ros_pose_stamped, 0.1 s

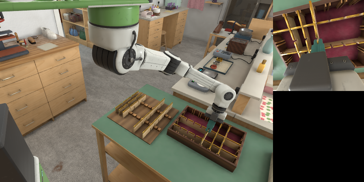R 830 -102 902, -25 -12 -96, -43 90 0, 4. Base. Camera 151 -481 1616, 39 71 -59, 89 -45 4
pose: {position: {x: 0.8299, y: -0.1021, z: 0.9017}, orientation: {x: 0.216, y: -0.966, z: 0.029, w: 0.137}}
gripper: {position: 0.0037}
base: {forward: 0.0000, left: 0.0000, turn_left: 0.000}

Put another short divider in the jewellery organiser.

pose: {position: {x: 0.8301, y: -0.1021, z: 0.8883}, orientation: {x: 0.216, y: -0.966, z: 0.029, w: 0.137}}
gripper: {position: 0.0000}
base: {forward: 0.0000, left: -0.0001, turn_left: 0.000}
